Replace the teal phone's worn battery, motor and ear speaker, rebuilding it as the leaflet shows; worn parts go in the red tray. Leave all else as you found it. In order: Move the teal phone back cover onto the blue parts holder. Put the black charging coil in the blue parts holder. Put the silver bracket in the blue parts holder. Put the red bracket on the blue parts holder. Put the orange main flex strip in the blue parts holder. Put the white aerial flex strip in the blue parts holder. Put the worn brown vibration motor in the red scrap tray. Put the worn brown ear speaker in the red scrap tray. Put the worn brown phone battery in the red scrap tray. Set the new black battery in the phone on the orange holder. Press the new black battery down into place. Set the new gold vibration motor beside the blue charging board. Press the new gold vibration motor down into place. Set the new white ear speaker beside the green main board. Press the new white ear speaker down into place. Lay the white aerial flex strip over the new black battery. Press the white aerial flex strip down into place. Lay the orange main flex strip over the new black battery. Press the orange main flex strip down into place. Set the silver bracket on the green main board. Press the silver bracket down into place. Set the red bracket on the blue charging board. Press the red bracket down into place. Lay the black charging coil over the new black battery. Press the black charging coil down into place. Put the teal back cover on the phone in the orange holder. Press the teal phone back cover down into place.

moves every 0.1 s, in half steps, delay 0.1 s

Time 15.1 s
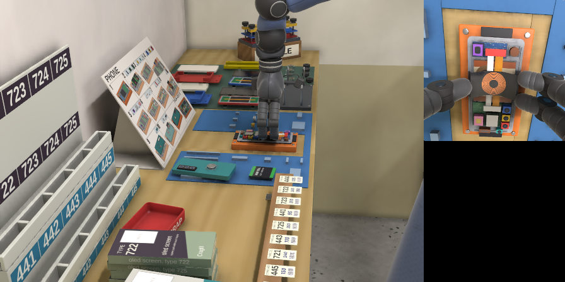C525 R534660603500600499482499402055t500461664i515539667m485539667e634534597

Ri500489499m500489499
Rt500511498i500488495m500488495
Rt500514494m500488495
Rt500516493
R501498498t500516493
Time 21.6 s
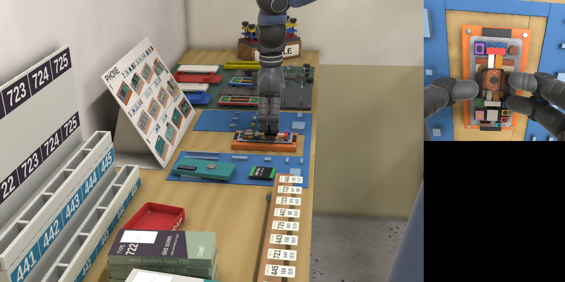C525 R534657603500600497483497402032t500470659i515525659m485525658e635533596

Rt500503500i500498500m500498500
Ri500498500
Rm500498500
R500498496t500502500i500497500
Rt500502500m500498500
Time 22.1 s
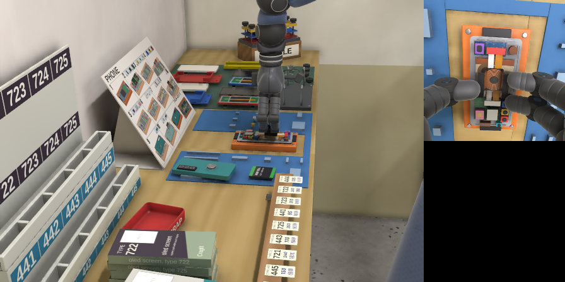C525 R534657603500600497483497402029t500472659i515524659m485524659e635532596

hold
hold
R501498498499500502500t500503500i500498499m500498499
hold
hold
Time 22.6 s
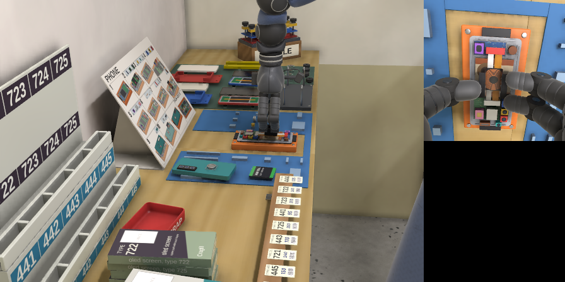C525 R534657603499600497482497402025t500474658i515522659m485522659e636533597

R500498496
hold
hold
R499498497498500499500
hold
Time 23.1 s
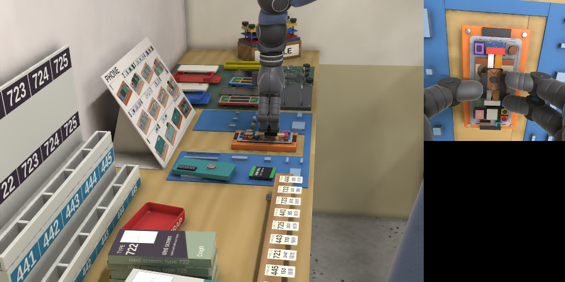C525 R534657603499600497483497402024t500475658i515521659m485522659e636533597

hold
hold
R500496496
hold
Rt500501499i500499500m500499500
hold
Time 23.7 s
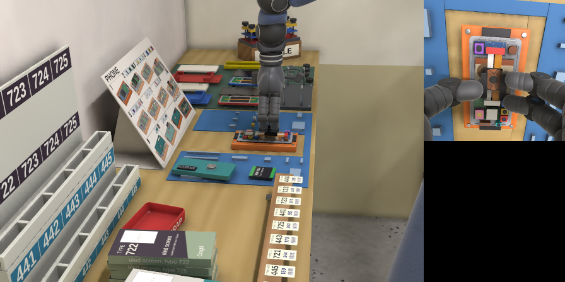C525 R534657602499600497482497402024t500475658i515521659m485522659e636533597

hold
R501494498t500502500i500498500m500498500
hold
hold
R499494497t500502500i500498499m500498499
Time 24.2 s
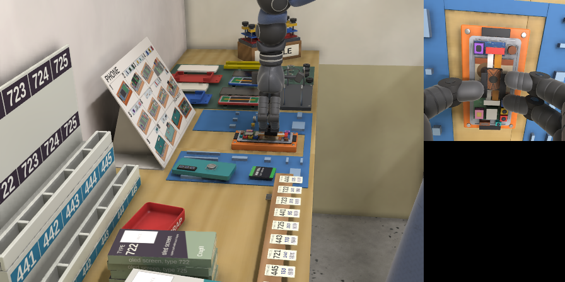C525 R534657602499600496483496402022t500476657i515521659m485521659e636533596

Ri500497499
R499492497t500502500m500498500
hold
R499490497t500502499m500498499
R501488498t500503499i500497499m500497499
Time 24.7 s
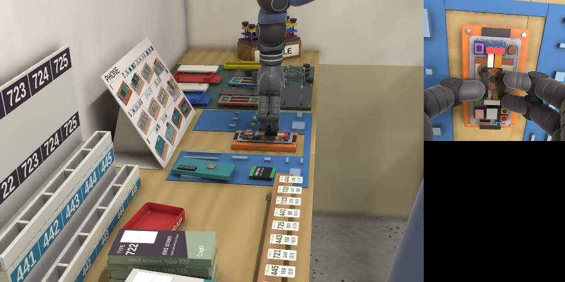C525 R534657603499600496483496402019t500477658i515520660m485520660e636533596

hold
R500486496
R500484496t500503499i500497499m500497499
R501486496
R501494498
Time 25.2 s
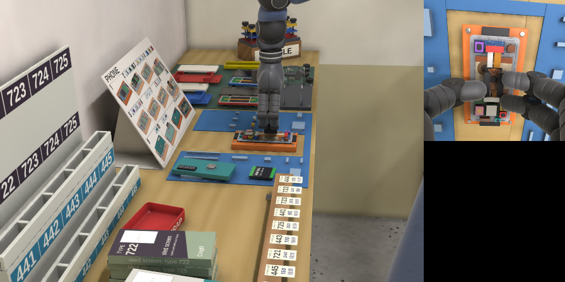C525 R534654602499600496483496402015t500480658i515517660m485518659e637532596

R500494500i500498500m500498500
R501492498t500502499
R501488496
R501488496t500503499i500498499m500498499
R501488498
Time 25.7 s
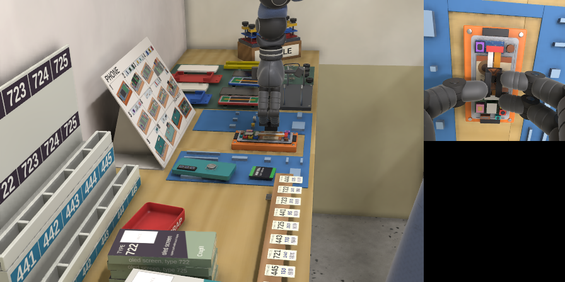C525 R534653602499600496482496402013t500481658i515516660m485516660e637531596

R499492497i500498499m500498499
hold
Ri500498500
Rm500498500
R497496497t500502500
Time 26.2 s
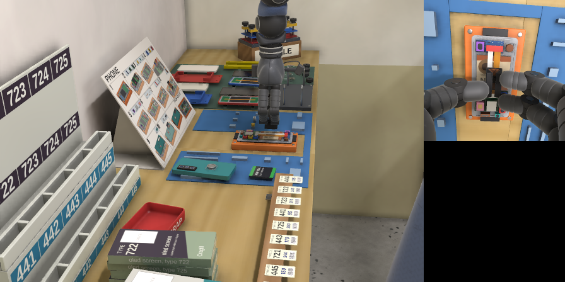C525 R534652602499600496483496402010t500482658i515515660m485515659e637531596

R484496498
R467498498i500498499m500498499
R441498497t500502499e439498497
R420498498i500498499m500498499e421498494
R404496499t500502499e407504491
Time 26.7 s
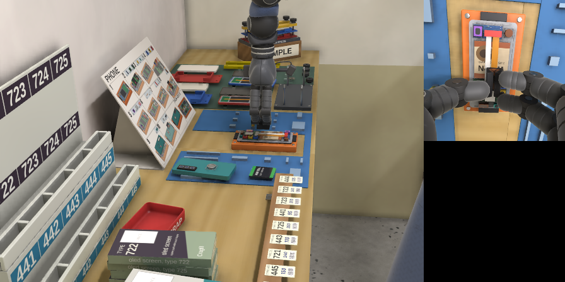C525 R524652603500600496483496402008t500483658i515514659m485514659e624530595

R401498497i500498500e404508488
R400498499t500503499m500498500e401510485
R400500499e404514482
R413516498t500502500e414526485
R432532498501500503500t500501500e429532489
